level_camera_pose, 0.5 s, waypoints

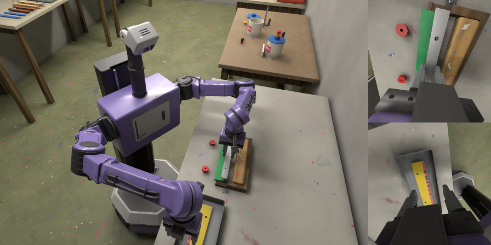R 4 736 286, 0 100 0, -95 0 33, 64. L 195 817 647, 0 100 0, 96 0 -27, 23. Base. Camera 871, 1 70 71, 100 -1 0
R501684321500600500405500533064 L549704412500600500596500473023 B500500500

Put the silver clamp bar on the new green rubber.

L549708412500600500596500473001
